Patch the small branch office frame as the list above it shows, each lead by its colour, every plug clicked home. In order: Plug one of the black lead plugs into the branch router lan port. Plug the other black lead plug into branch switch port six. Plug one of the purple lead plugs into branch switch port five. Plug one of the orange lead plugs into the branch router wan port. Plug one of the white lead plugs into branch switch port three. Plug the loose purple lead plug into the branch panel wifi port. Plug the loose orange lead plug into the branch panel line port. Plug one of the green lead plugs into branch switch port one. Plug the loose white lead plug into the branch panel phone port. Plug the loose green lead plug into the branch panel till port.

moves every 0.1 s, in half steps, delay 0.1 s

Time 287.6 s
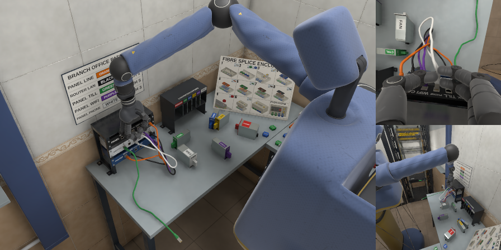C542 R442752512512599497431506428000t500488658i515507659m485513661e530624539

R499498498500500500500
hold
R501496495
hold
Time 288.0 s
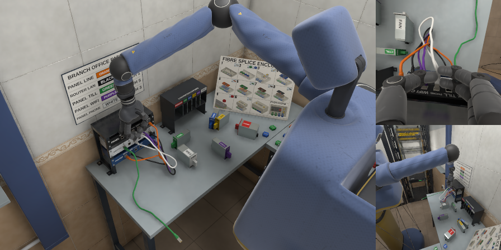C542 R442752512512599496430506428000t500488658i515507659m485513661e530624539

R500498496503498501500
R499498498509496504500
R499500498515494505500
R498500501516494504500
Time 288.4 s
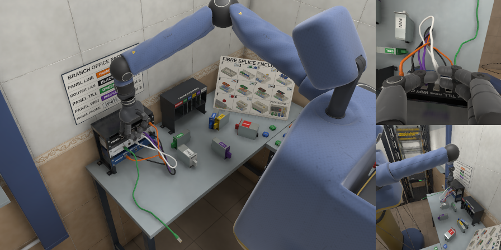C542 R442752512511599499431507428000t500488658i515507659m485513661e530624539

R497500502516494504500
R493500504516494504500
R491500508514494504500
R489498509510496501500
